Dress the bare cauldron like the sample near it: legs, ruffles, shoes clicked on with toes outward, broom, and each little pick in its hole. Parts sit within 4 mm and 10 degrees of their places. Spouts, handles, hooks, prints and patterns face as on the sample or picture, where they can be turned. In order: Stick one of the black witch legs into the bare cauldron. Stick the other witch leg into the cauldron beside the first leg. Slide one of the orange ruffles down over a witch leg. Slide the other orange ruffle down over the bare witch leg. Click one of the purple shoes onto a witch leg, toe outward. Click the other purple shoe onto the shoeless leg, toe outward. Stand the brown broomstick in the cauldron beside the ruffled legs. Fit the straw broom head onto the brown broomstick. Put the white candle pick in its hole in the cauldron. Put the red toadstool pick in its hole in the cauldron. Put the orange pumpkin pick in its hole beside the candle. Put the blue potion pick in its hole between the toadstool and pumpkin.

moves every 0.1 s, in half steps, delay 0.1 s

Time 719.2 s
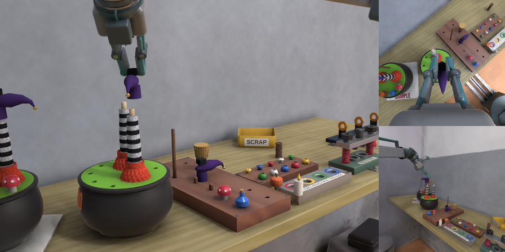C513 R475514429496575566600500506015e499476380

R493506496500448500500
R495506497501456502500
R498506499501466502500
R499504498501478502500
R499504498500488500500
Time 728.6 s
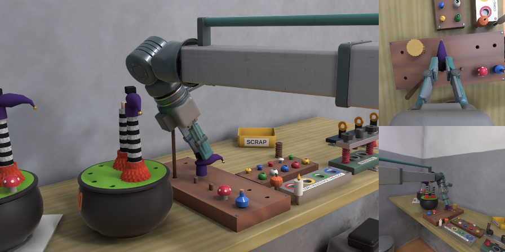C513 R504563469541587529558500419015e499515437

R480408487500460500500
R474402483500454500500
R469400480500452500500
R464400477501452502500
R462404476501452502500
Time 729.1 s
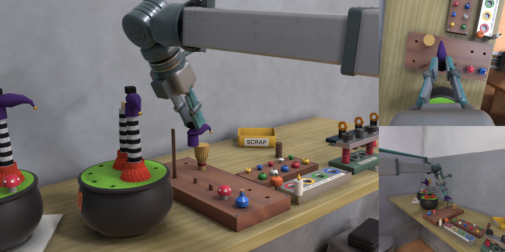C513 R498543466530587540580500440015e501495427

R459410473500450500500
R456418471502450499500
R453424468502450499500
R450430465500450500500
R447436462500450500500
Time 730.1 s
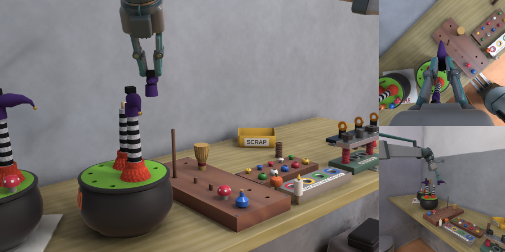C513 R477516451499587550600500502015e498472408

R441480455500452500500
R452496464500452500500
R468508476500460500500
R484514488501468502500
R492512494501480502500
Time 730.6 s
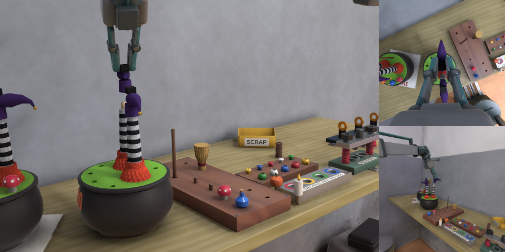C513 R469514444484587547595500532015e498470404

R498508499
hold
hold
hold
R500508500
R500518500
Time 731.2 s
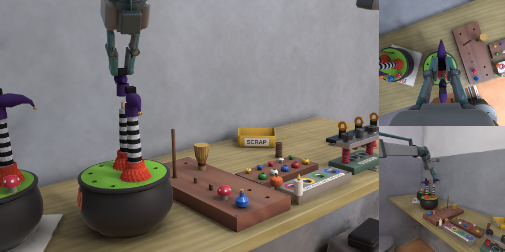C513 R468515444482586547593500536015e499471404

R499526498
R500528500
R500528500
R500528500
R500528500
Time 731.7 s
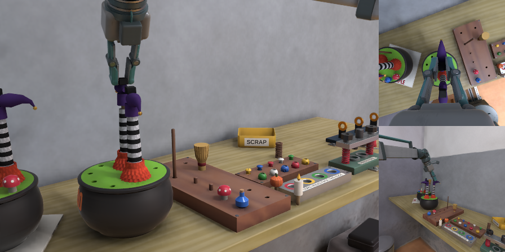C513 R468521443482586547593500536015e499476403

R500526500
R499528502
R497532505498500499500
R497534505
hold
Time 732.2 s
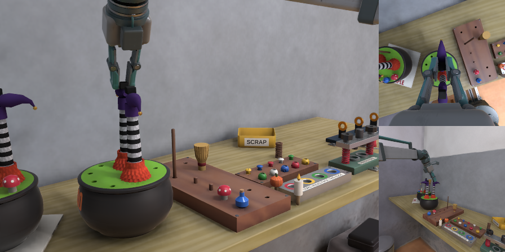C513 R469522443482586547593500536015e499478404

hold
R497522503
R497510503
R499500502
R498490501
R500488500
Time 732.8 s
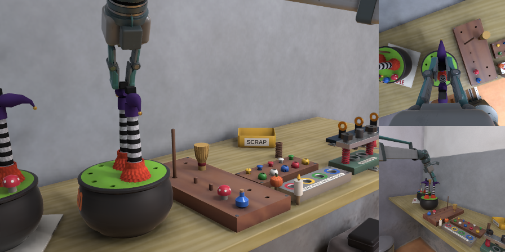C513 R468521443482587546593500536015e499477404

hold
hold
R500496500
hold
hold
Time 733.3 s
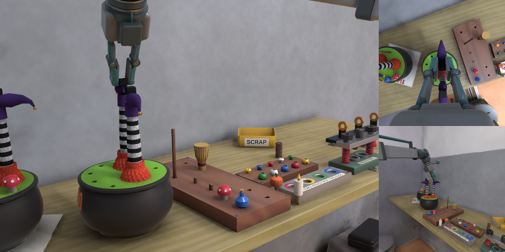C513 R468520443482587546593500536015e499475404

hold
R500504500
R500508500
R500510500
R500510500500500500518
R500508500
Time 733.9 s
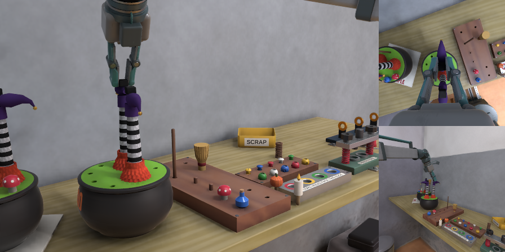C513 R468521443482587546593500536015e499476404

hold
hold
hold
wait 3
R497494509502498501500
R497488524
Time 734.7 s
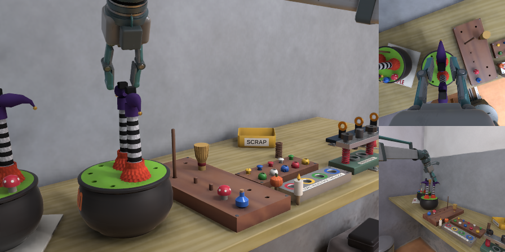C513 R468522443482587546593500536034e499477404

R506480548507496502500
R523478570509494503496
R554490582510494505500
R581506582512492505493
R599532573512492505500
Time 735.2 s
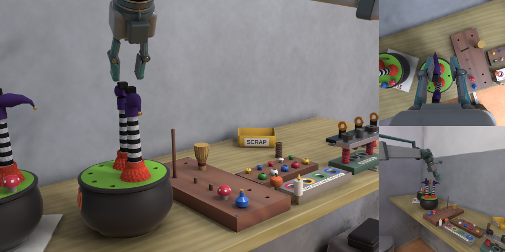C513 R472519454479584550592500539029e506476413

R601556560514492506500
R588584545514492506500
R573606535514492506500
R549622523512492505500
R532630516510494505500
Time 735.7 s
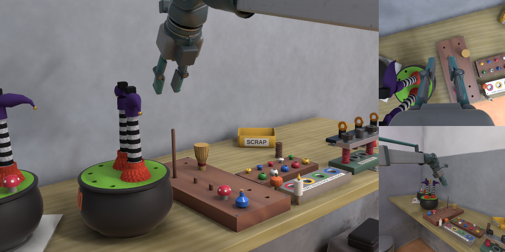C513 R490532465472578556590500544027e525493417

R517628508510494505500
R507620504509496503500
R502594501507496502500
R500568500505498503500
R500538500502498501500
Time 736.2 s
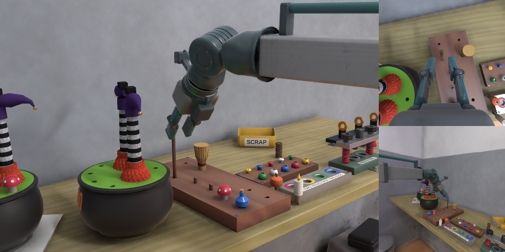C513 R492555467468574559588500547027e529514416

hold
hold
hold
hold
R499506504
R497514509
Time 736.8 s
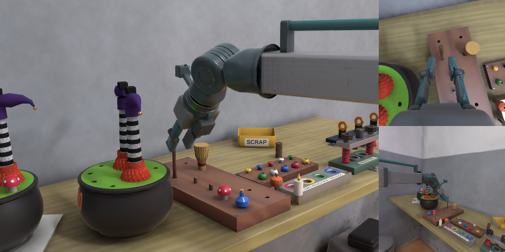C513 R492559467468573560588500548027e530517416

R491528519
R485538527
R482540532
R484538530
R487532525
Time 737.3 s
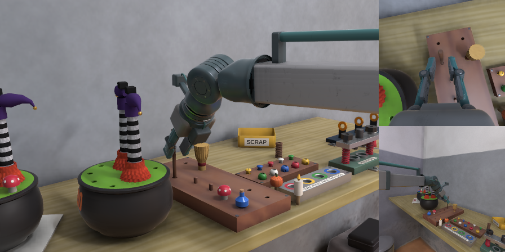C513 R490564471468574560588500548027e528521420

R491524519
R493514512
hold
hold
R500502500500500500474
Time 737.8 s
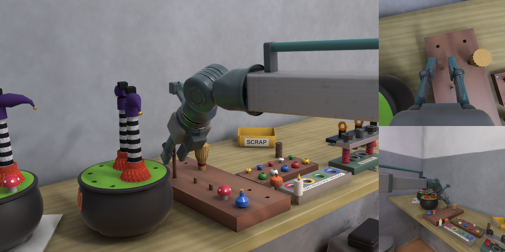C513 R489568474468574560588500548027e525525423

hold
hold
hold
hold
hold
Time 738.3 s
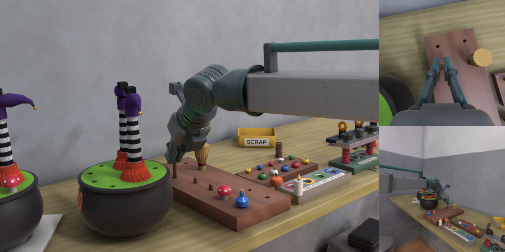C513 R489569474468574560588500548007e525525423

hold
hold
R500488500
R500474500
R500452500
R499434496500498500500
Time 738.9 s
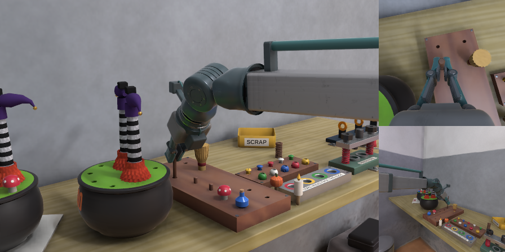C513 R489566474468574560588500548006e526522423

R497414484500494500500
R492402465500490500500
R486400438502488499500
R480408410502486499500
R476424390502488499500
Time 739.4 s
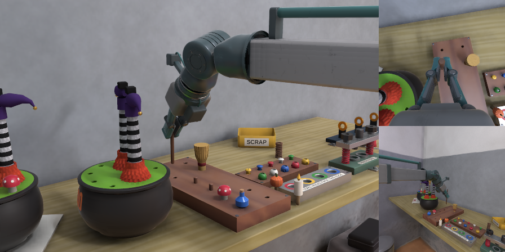C513 R487549468465573558585500552006e526507417

R474440376499488498500
R474460376499488498500
R476480384499488498500
R481500414500488500500
R487514443500490500500
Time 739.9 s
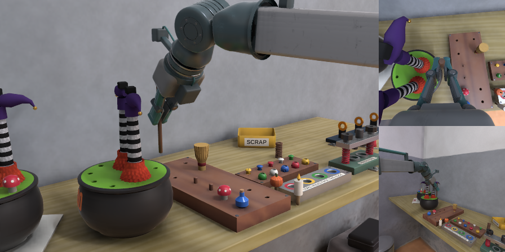C513 R483540445461574555581499559006e525500397

R494516473
R497512488500496500500
hold
hold
hold
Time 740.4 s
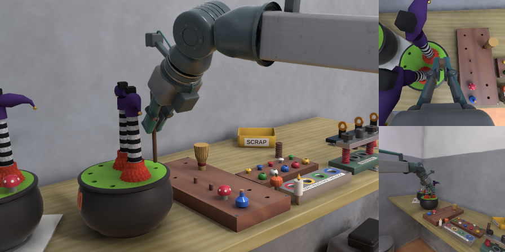C513 R482542440459573554579498562006e525502395

hold
R500506500
R500514500
R500522500
R500524500
R500528500
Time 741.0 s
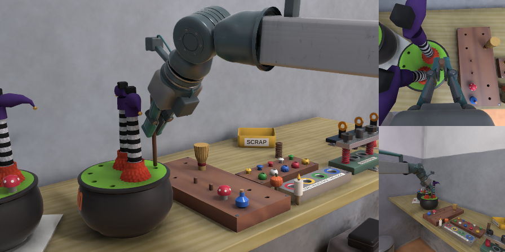C513 R482545440459573554578498562006e525504395

R500530500
R500534500
R500530500
hold
R500512500
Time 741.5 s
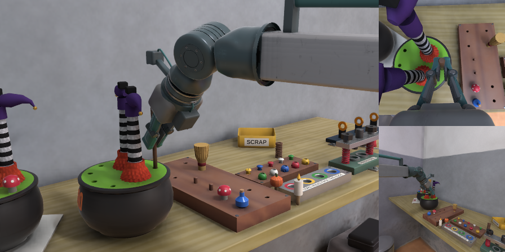C513 R481550440459573554578499562006e525509395

hold
hold
R500502500500500500515
hold
hold
hold
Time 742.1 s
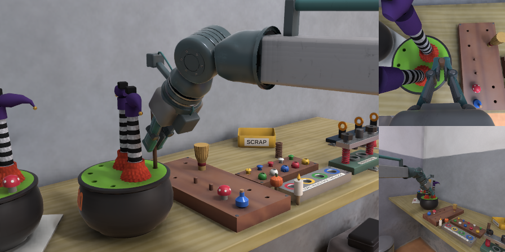C513 R482551440459573554578499562012e525510395

hold
hold
hold
hold
hold
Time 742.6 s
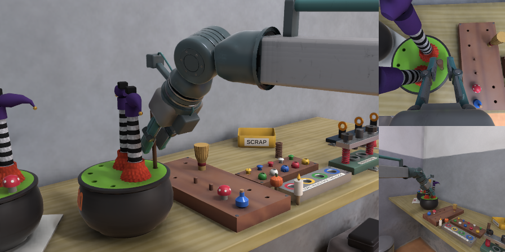C513 R481551440459573554578499562021e525510395

hold
hold
hold
hold
hold
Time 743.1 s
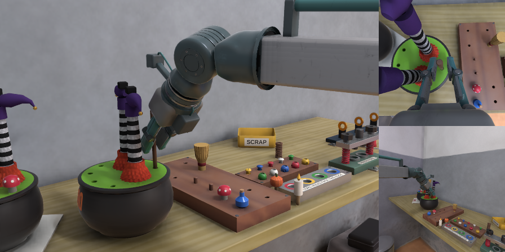C513 R481551440459573554578499562021e525510395

hold
hold
hold
R506496492
R516490483
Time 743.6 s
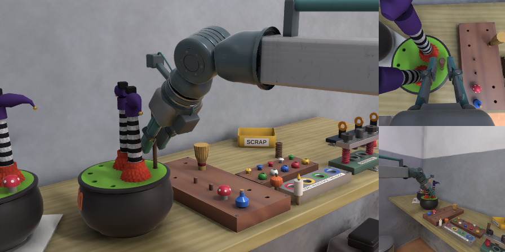C513 R482551440459573554578499562021e525510395

R532478468
R549468461499500498508
R566472489494506495500
R576486532489510493513
R571504577485512492500
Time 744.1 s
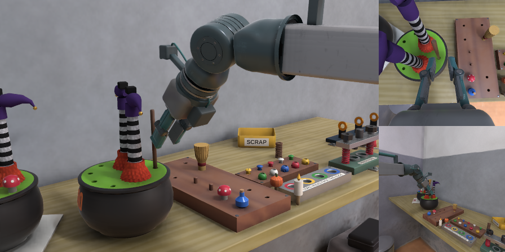C513 R491546436461575553580498560035e533505391

R560522603485512492505
R549530617487512491500
R543536623488512493505
R539536626488512493500
R539536624486512494504
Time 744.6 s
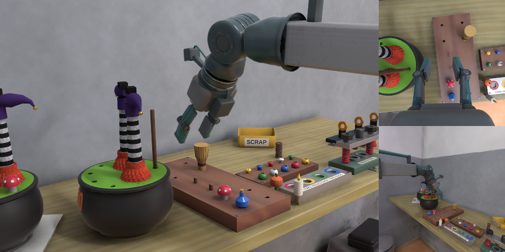C513 R500551456469581549584499555044e537505409

R537534616488512493500
R533530605488510493500
R524524581490508495500
R517518558
R510510533
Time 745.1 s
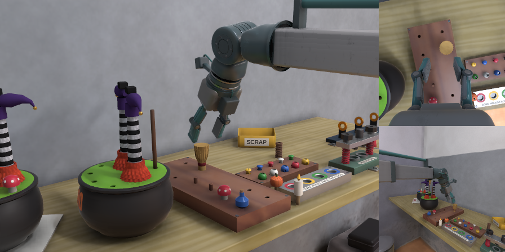C513 R507557478475586544588500548048e538509434

R506506515499502498503
R504502505500502500503
R501500502500500500503
R500500500500500500500
hold
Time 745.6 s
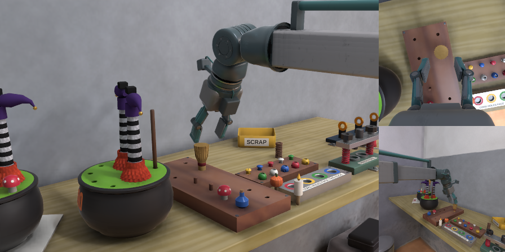C513 R507558480476587544588500548051e538509436

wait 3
R497508505
R495518510
R489536518
R485550525
R483556528
